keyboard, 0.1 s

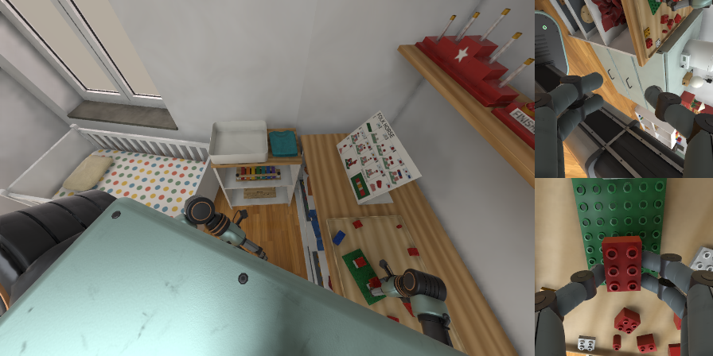R 428 803 17, 1 100 1, 93 -1 36, 29, tips 0 -24 144, 12 22 146, -12 22 146. L -31 596 97, 63 68 -37, 62 -73 -30, 39, tips 0 29 146, 12 -28 147, -12 -28 147. Base. Camera 867, 0 84 54, 100 0 0

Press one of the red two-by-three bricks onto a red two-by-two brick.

R> z5 thumb 0 -2 0 index 0 1 0 middle 0 1 0 L> x1
